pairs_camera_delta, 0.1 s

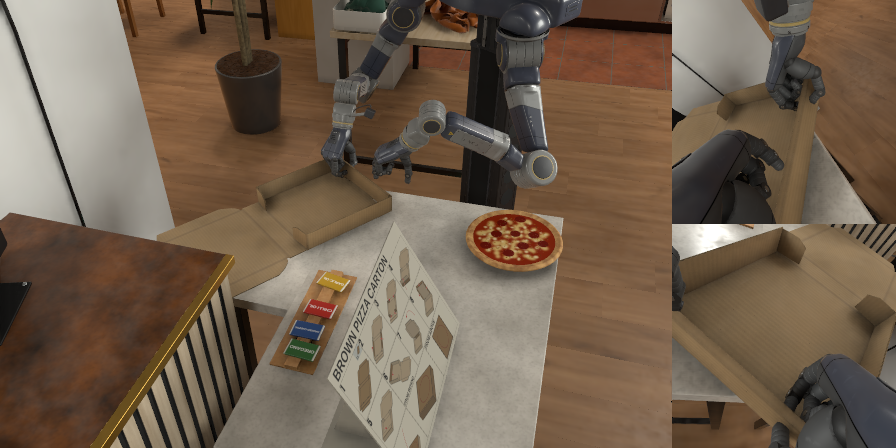R 34 -147 1967, 33 74 59, -66 62 -42, 2, tips 19 34 107, 19 55 105, 7 47 65, -10 43 56, -22 42 51. L 150 -128 1823, 8 77 63, 94 16 -31, 49, tips 15 -3 124, 15 -90 125, 6 -44 74, -10 -40 66, -22 -39 59. Base. Camera 1121, -5 -78 -62

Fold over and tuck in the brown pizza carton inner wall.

R: position x=-1 y=+1 z=+1 rotation rx=+0.1 ry=+0.0 rz=+0.2 grip=-2 thumb thumb_x=+3 thumb_y=+25 thumb_z=-18 index index_x=+3 index_y=-14 index_z=-8 middle middle_x=+0 middle_y=-1 middle_z=-1 ring ring_x=+0 ring_y=-1 ring_z=+1 little little_x=+1 little_y=+0 little_z=+1 | L: position x=+0 y=+2 z=+1 rotation rx=+0.1 ry=-0.1 rz=-0.1 thumb thumb_x=+0 thumb_y=+0 thumb_z=-1 index index_x=+0 index_y=-1 index_z=+0 middle middle_x=+0 middle_y=+0 middle_z=+0 ring ring_x=+0 ring_y=+0 ring_z=+0 little little_x=+0 little_y=+0 little_z=+0 | base forward=+0 left=+0 turn_left=+0.0
